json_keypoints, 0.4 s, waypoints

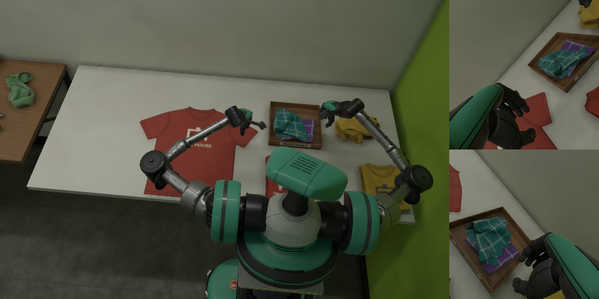R 589 -179 982, 0 1 -100, 94 34 0, 28, tips 15 25 124, 21 68 125, 4 69 125, -13 69 121, -28 71 109. L 510 159 980, 1 0 -100, -96 27 -1, 28, tips 15 -25 124, 21 -68 126, 4 -68 125, -12 -69 121, -28 -71 109. Base. Camera -488 186 2262, 57 3 -82, 9 -100 2
{"right": {"points": [588.7, -179.8, 1102.1, 565.8, -186.8, 982.1, 611.3, -170.5, 982.2], "thumb": [15.0, 25.1, 124.2], "index": [21.0, 68.2, 125.4], "middle": [3.9, 68.6, 125.1], "ring": [-12.8, 69.1, 121.2], "little": [-27.6, 70.6, 109.0]}, "left": {"points": [509.4, 158.6, 1100.2, 487.1, 165.0, 980.0, 533.6, 152.1, 980.4], "thumb": [15.0, -25.0, 124.4], "index": [21.2, -68.1, 125.5], "middle": [4.1, -68.4, 125.3], "ring": [-12.1, -68.6, 121.2], "little": [-27.6, -70.7, 109.4]}, "base": [0.0, 0.0, 0.000]}

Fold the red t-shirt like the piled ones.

{"right": {"points": [587.4, -178.6, 1103.1, 564.8, -185.7, 983.0, 610.1, -169.5, 983.2], "thumb": [15.0, 24.6, 124.6], "index": [21.0, 68.1, 125.4], "middle": [4.3, 69.1, 124.9], "ring": [-13.0, 68.9, 121.6], "little": [-27.5, 70.7, 109.0]}, "left": {"points": [508.1, 159.5, 1100.8, 486.2, 165.8, 980.6, 532.5, 152.9, 981.1], "thumb": [15.0, -24.7, 124.3], "index": [21.0, -68.2, 125.5], "middle": [4.1, -68.3, 125.3], "ring": [-12.1, -67.8, 121.1], "little": [-27.4, -71.0, 109.6]}, "base": [-44.2, 57.0, -0.001]}
